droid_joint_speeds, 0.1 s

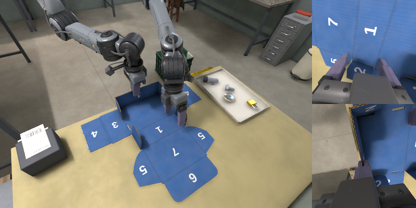R joints 24 -12 -16 73 -25 -100 -45, 528 -18 63, 1 0 -100, 100 0 1, 2. L joints 52 -9 -20 27 -12 -65 -57, 698 67 39, 25 0 -97, -97 0 -25, 80. Torso joints 488. Base. Camera 974 -210 555, -54 36 -76, 52 86 4

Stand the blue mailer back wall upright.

[0.00, 0.00, 0.00, 0.00, 0.00, 0.00, 0.00, 1.00, -0.13, 0.15, 0.06, 0.27, -0.13, -0.10, 0.01, 0.12, 0.000, 0.000, 0.000, 0.00]
